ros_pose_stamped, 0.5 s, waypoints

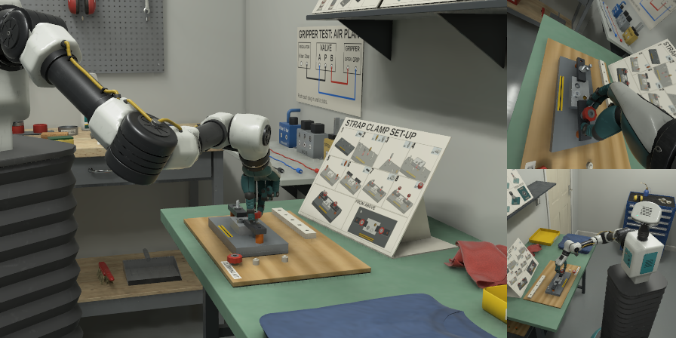R 411 -394 95, -1 -1 -100, 90 45 -1, 37, tips 15 21 125, 24 73 126, 6 72 126, -10 40 66, -22 39 60. Base. Camera -741 -1287 481, 78 60 -19, 61 -79 0
pose: {position: {x: 0.4112, y: -0.3935, z: 0.0946}, orientation: {x: -0.527, y: -0.850, z: 0.005, w: 0.000}}
gripper: {position: 0.0369}
thumb: {thumb_x: 0.0153, thumb_y: 0.0206, thumb_z: 0.1248}
index: {index_x: 0.0236, index_y: 0.0726, index_z: 0.1257}
middle: {middle_x: 0.0061, middle_y: 0.0724, middle_z: 0.1256}
ring: {ring_x: -0.0095, ring_y: 0.0402, ring_z: 0.0658}
little: {little_x: -0.0217, little_y: 0.0390, little_z: 0.0596}
base: {forward: 0.0000, left: 0.0000, turn_left: 0.000}

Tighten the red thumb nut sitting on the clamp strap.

pose: {position: {x: 0.4123, y: -0.3941, z: 0.0957}, orientation: {x: -0.123, y: -0.992, z: 0.003, w: 0.000}}
gripper: {position: 0.0297}
thumb: {thumb_x: 0.0153, thumb_y: 0.0266, thumb_z: 0.1248}
index: {index_x: 0.0236, index_y: 0.0666, index_z: 0.1257}
middle: {middle_x: 0.0061, middle_y: 0.0664, middle_z: 0.1256}
ring: {ring_x: -0.0095, ring_y: 0.0399, ring_z: 0.0657}
little: {little_x: -0.0216, little_y: 0.0392, little_z: 0.0597}
base: {forward: 0.0005, left: -0.0004, turn_left: 0.000}
